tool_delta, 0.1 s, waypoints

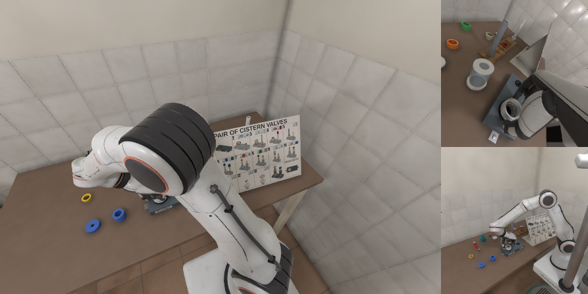R -259 674 386, 0 100 -1, 91 0 42, 39, tips 22 25 177, 22 108 178, 9 62 99, -14 57 87, -30 56 77. Base. Camera 737, 0 71 70, 100 0 0

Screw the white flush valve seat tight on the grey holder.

R501500498499501405499i500500500m500500505r500500504l500500504 B500500500
